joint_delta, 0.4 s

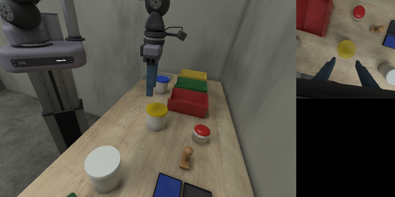R joints -54 39 89 0 52 1, 338 385 1030, 0 0 -100, 80 -60 0, 70. Torso joints 942. Camera 750 161 1268, -76 39 -52, 43 90 5

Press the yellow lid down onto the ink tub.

R501446546502512498558
